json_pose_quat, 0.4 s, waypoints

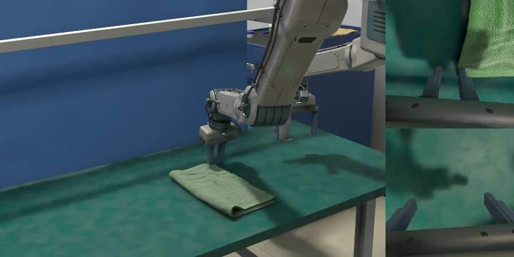R 692 64 90, 0 0 -100, 0 100 0, 110. L 717 318 23, 23 8 -97, -34 94 0, 26. Camera -845 649 671, 93 -16 -32, -18 -98 -4
{"right": {"position": [0.692, 0.064, 0.090], "rotation": [0.001, 0.000, -1.000, 0.001], "gripper": 0.110}, "left": {"position": [0.717, 0.318, 0.023], "rotation": [0.122, -0.173, 0.977, 0.022], "gripper": 0.026}}

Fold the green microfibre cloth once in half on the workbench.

{"left": {"position": [0.720, 0.305, 0.047], "rotation": [0.119, -0.173, 0.977, 0.022], "gripper": 0.040}}
